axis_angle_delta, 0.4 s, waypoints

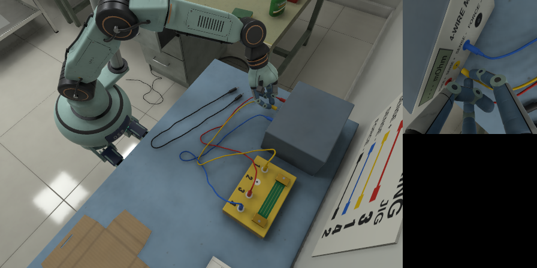R 590 305 56, 48 -9 -87, -87 3 -49, 16, tips 0 28 101, 9 2 146, -10 2 146. Base. Camera 723 -209 744, -33 37 -87, 81 58 -6

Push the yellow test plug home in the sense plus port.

position: 0.6 0.0 -0.3; gripper: 0.1; thumb: 0.0 0.0 0.0; index: -0.9 -0.1 -0.5; middle: 1.0 -0.1 -0.4
base: 0.0 0.0 0.0
